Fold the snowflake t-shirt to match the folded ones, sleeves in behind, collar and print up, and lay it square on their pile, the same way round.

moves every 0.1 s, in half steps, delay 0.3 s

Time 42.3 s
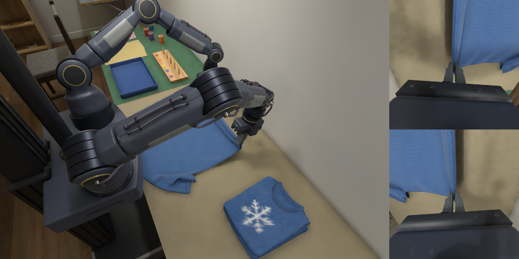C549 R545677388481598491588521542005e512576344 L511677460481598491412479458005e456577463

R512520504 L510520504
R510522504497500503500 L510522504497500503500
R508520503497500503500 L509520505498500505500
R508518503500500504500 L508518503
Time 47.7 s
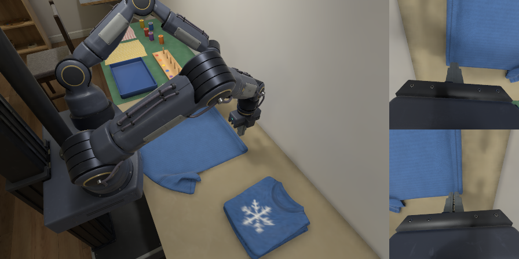C549 R546670395500600500591500542002e507566345 L517670456500600500409500458000e453567459

R485540500 L488538487502500499500
R488538496500500500500 L490538491
R490536496 L491536495
R492534497 L492534497
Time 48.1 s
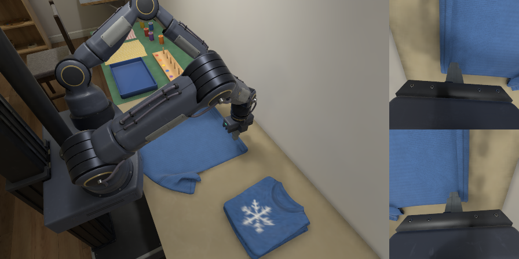C549 R541680397500600500590500543000e508569348 L515680451500600500409500457000e456570458

R492532497 L493532499
R495524498 L495526498
R497514497 L496516500
hold
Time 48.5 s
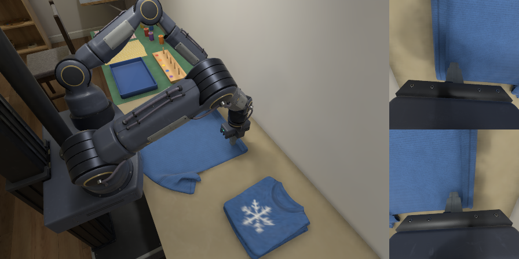C549 R540687396500600500590500543000e509573350 L514687450500600501409500457000e458573457

hold
hold
R503498503 L503498501
R509498505 L508498503
R511500506 L512498504
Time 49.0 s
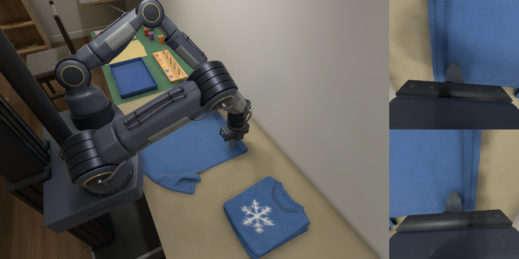C549 R539691396500600500590500543000e510575351 L514691450500600501409500458000e459576457

R513498506 L515498505
R516498507 L516500507498500501500
R518498508 L516500509
R519500510 L518498508
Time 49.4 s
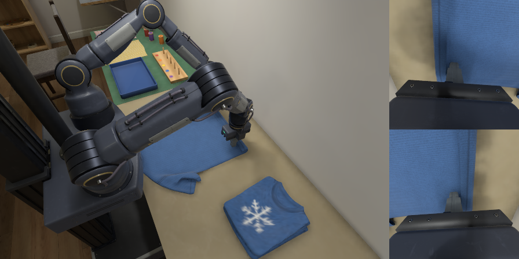C549 R541691396500600500590500543000e510576351 L515691451500600501409501458000e460577457

R519498510 L520498507
R521498509 L520498507
R521498509 L521498509
R521498509 L522498511
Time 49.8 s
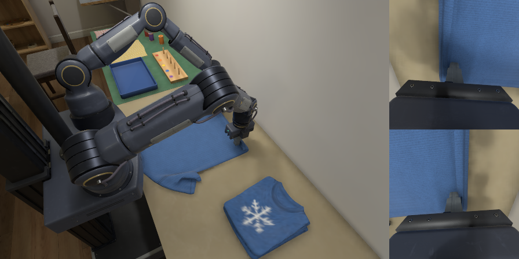C549 R546691399500600500590500543000e511579352 L520691453500600500409500458000e461580458

R521500509 L520498512
R521500509 L521498509
R519498510 L521498509
R518498508 L521498509
